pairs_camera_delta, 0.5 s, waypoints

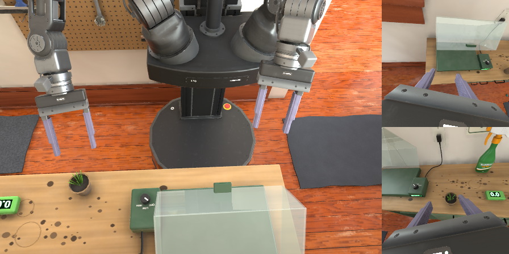R -301 52 729, 14 96 26, -95 20 -23, 78. L 192 -6 671, -13 91 40, -98 -18 9, 60. Camera 804, 2 -53 -85

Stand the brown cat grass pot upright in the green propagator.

R: position x=-3 y=+45 z=+31 rotation rx=+12.1 ry=+14.2 rz=+17.8 | L: position x=+1 y=+1 z=+0 rotation rx=+0.1 ry=+0.0 rz=-0.1
